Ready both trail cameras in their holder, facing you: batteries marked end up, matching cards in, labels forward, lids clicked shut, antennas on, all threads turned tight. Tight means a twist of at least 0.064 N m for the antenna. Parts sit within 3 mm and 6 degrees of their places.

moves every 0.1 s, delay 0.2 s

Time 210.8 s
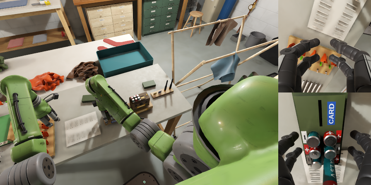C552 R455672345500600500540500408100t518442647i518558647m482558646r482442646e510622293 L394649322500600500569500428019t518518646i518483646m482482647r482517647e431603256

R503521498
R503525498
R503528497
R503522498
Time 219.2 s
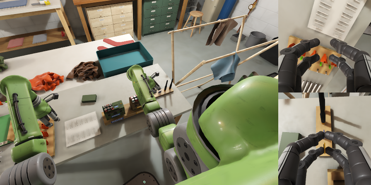C552 R533667391556579525539501408000t518494646i518507646m482507646r482493646e524619304 L394649322500600500569500428019t518518646i518483646m482482647r482517647e431603256

R486452481499500500500
R476463475
R466482469498500499500
R460499466
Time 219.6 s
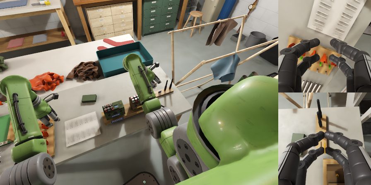C552 R528646385556579525540501408000t518494646i518507646m482507646r482493646e524611300 L394649322500600500569500428019t518518646i518483646m482482647r482517647e430603256

R461511468498500499500
R467514473
R481510484499501499500
hold
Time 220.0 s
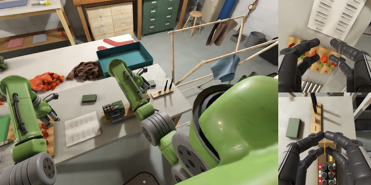C552 R512646372557579524540499408000t518494646i518507646m482507646r482493646e520609294 L394649322500600500569500428019t518518646i518483646m482482647r482517647e431603256

R500500499
hold
R501500499
R501503499
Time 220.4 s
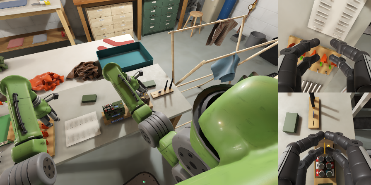C552 R509648369558579523540498408000t518494646i518507646m482507646r482493646e518609293 L394649322500600500569500428019t518518646i518483646m482482647r482517647e431603256

R501505499500501501500
R501505500
R500504500
R500506499
